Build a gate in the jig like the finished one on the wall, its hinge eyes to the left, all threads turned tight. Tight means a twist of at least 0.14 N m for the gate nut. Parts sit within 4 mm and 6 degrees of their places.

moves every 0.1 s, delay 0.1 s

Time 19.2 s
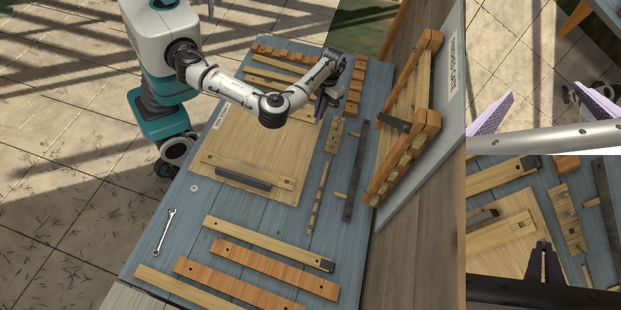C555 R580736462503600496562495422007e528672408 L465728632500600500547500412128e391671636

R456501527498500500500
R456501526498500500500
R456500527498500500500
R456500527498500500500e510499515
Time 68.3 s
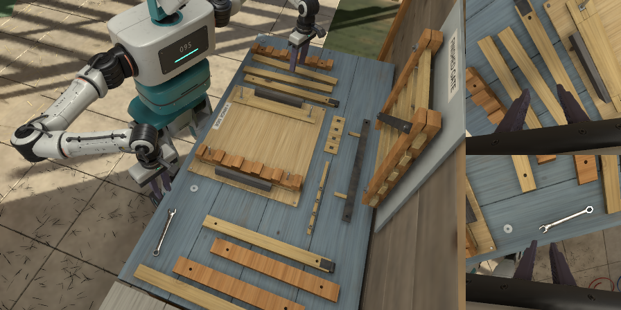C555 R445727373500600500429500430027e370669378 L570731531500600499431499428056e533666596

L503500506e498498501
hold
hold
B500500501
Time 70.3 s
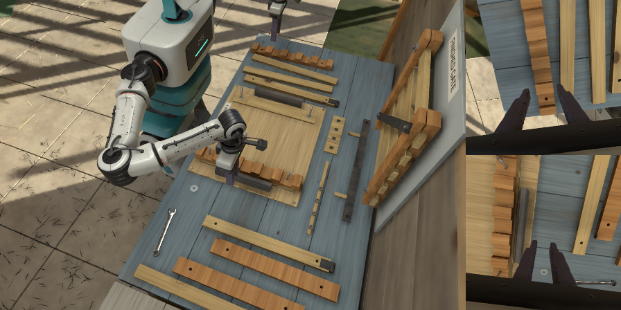C555 R499728385500600500463500407027e429669360 L550731585501600500465500406056e486666626

hold
hold
L504503498500500500508
L508508497
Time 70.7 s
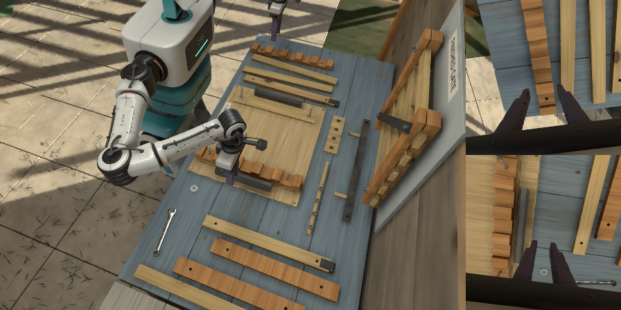C555 R499728386500600500463500407027e429669360 L550731585501600500465500406056e486666626

L512512495
L515515494
L519523493
L521532492
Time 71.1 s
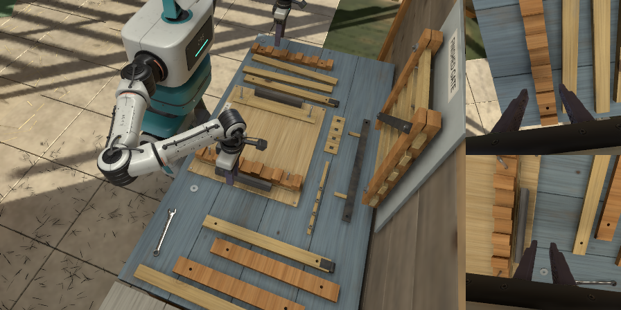C555 R499728386500600500463500407027e429669360 L556737582500600500465500406064e492667625

L514535494
L505533498
L501526500
L500518500
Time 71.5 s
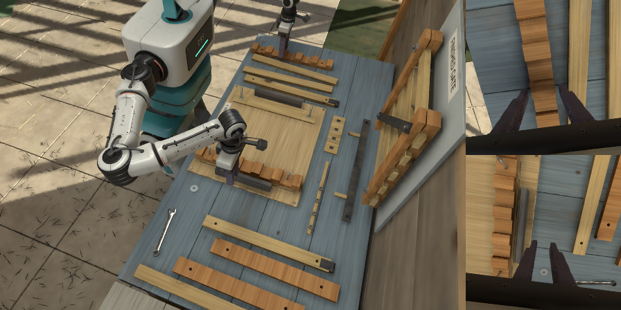C555 R499728386500600500463500407027e429669360 L561752581500600500465500406064e500669622

L500510500500500500500
hold
hold
hold
L500499500500500500474
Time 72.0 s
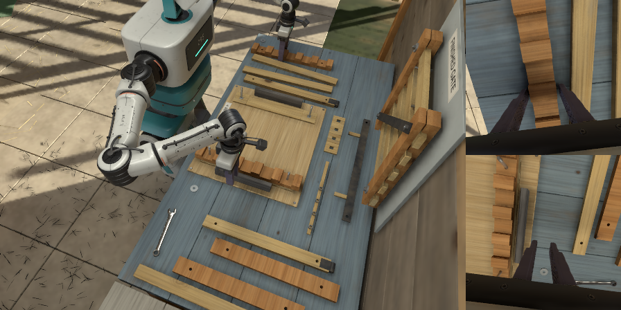C555 R499728386500600500463500407027e429669360 L561756581500600500465500406064e501670622

hold
L500500500
hold
hold
hold
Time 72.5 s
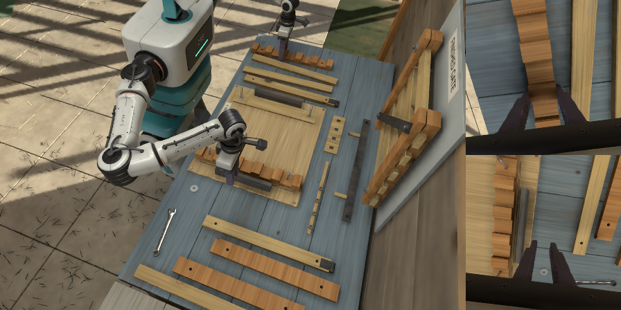C555 R499728386500600500463500407027e429669360 L561756580500600500465500406049e501670622

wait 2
L500491500
L499481497
L495477485
L490477472
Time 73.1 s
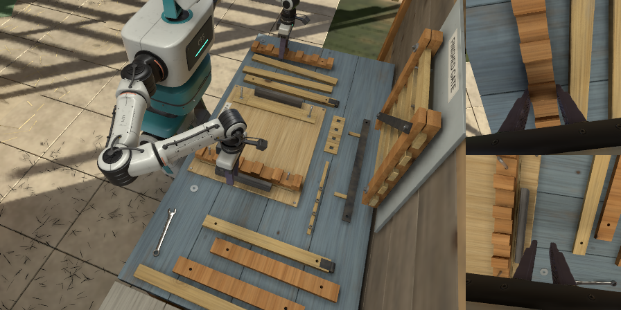C555 R499728386500600500463500407027e429669360 L561752580500600500465500406049e500669622

L487482462
L485487457
L484489456
L484489455
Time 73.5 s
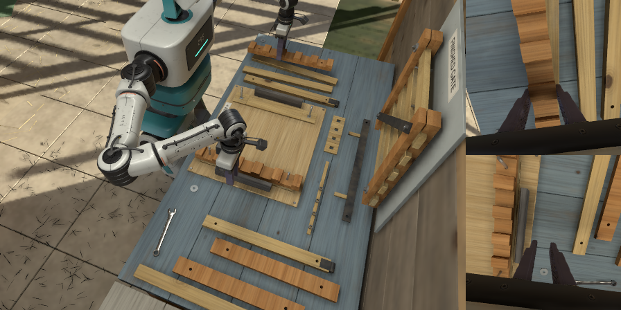C555 R499728386500600500463500407027e429669360 L555744565500600500465500406049e505670620

L484489455499501500500
L484490455e529504482
L484489455
L484489456500501500500
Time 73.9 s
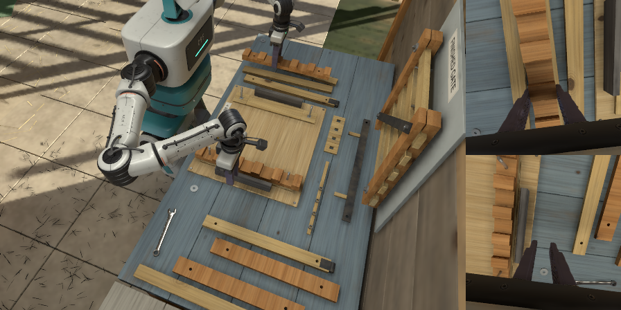C555 R499728386500600500463500407027e429669360 L548740545500600500465500406049e517673613

L484489456
L484489455
L484490455
L484490456
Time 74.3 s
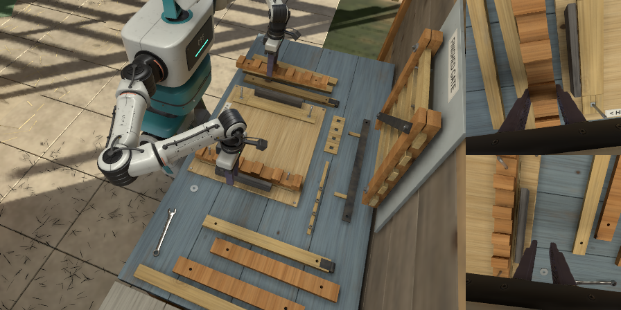C555 R499728386500600500463500407027e429669360 L541735525500600501464501407049e532675599

L485490460e523497462
L488491467e518495467
Re500502500 L494495481
hold
